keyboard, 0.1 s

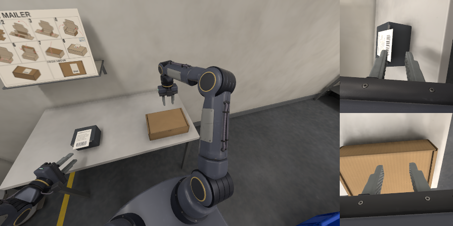R -9 517 556, 3 99 -10, 97 -1 26, 44. L -477 573 217, 10 40 91, 11 91 -41, 30. Base. Camera 666, 0 74 67, 100 0 0

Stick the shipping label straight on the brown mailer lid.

L> a1 f2 w10
